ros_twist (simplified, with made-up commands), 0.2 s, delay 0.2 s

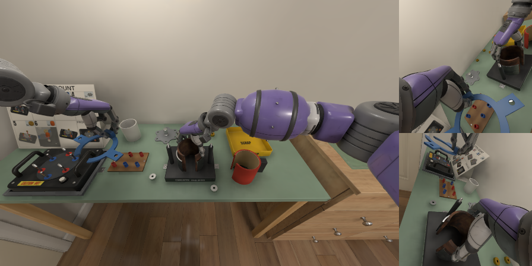R 517 34 920, 0 1 -100, 57 82 0, 90, tips 15 -7 123, 21 99 125, 4 97 125, -13 92 121. L 493 286 1023, 0 0 -100, -91 42 0, 8, tips 15 -35 124, 24 -57 125, 7 -58 125, -10 -43 55. Base. Head 0 42. Camera 175 0 1304, 74 0 -67, 0 -100 0

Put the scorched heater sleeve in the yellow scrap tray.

right_twist: {linear: {x: 0.002, y: -0.001, z: 0.152}, angular: {x: 0.00, y: 0.00, z: 0.00}}
right_gripper: {position: 0.075}
right_thumb: {thumb_x: -0.002, thumb_y: -0.019, thumb_z: 0.005}
right_index: {index_x: 0.004, index_y: 0.007, index_z: -0.001}
right_middle: {middle_x: -0.001, middle_y: 0.007, middle_z: 0.005}
right_ring: {ring_x: 0.000, ring_y: 0.000, ring_z: 0.000}
left_twist: {linear: {x: 0.000, y: 0.000, z: 0.000}, angular: {x: 0.00, y: 0.00, z: 0.00}}
left_gripper: {position: 0.000}
left_thumb: {thumb_x: 0.000, thumb_y: 0.000, thumb_z: 0.000}
left_index: {index_x: 0.000, index_y: 0.000, index_z: 0.000}
left_middle: {middle_x: 0.000, middle_y: 0.000, middle_z: 0.000}
left_ring: {ring_x: 0.000, ring_y: 0.000, ring_z: 0.000}
cmd_vel: {linear: {x: 0.000, y: 0.000}, angular: {z: 0.00}}
head: {pan: 0.00, tilt: 0.00}
